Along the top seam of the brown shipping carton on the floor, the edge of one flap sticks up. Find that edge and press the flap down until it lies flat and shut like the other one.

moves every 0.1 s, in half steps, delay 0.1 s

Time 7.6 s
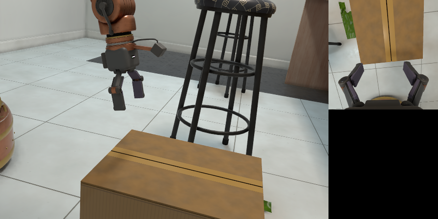C520 R487562424524597491467500406096e427464446

hold
hold
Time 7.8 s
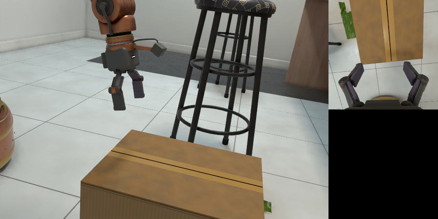C520 R487562424524597491467500406096e427464446

done
